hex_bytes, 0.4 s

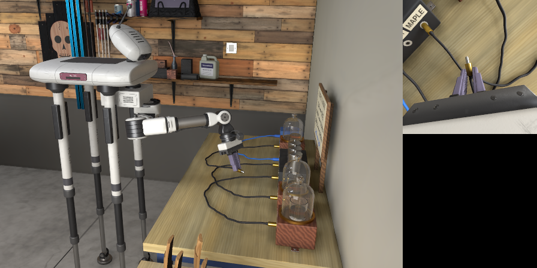R 156 655 1483, 29 93 -25, -67 1 -75, 13. Base. Camera 728, 0 32 95, 100 -1 0

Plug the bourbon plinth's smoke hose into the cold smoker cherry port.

8FE4F18AD96E8124A1FFF800800800
